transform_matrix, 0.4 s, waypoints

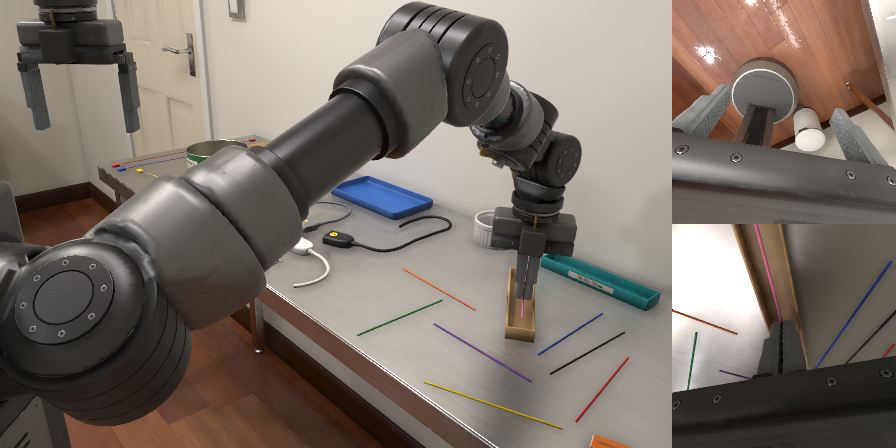R 554 -650 43, 0 1 -100, -18 -98 -1, 2. L 454 -58 308, 0 0 -100, 0 -100 0, 110. Camera -246 -456 484, 91 10 -40, 11 -99 0
right matrix: 0.983 -0.181 -0.001 0.554 -0.181 -0.983 0.005 -0.650 -0.002 -0.005 -1.000 0.043; gripper: 0.002
left matrix: 1.000 -0.001 0.000 0.454 -0.001 -1.000 0.000 -0.058 0.000 0.000 -1.000 0.308; gripper: 0.110

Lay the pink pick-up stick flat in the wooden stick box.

right matrix: 0.983 -0.182 -0.001 0.553 -0.182 -0.983 0.005 -0.649 -0.002 -0.005 -1.000 0.019; gripper: 0.000
left matrix: 1.000 0.000 0.000 0.454 0.000 -1.000 0.000 -0.059 0.000 0.000 -1.000 0.308
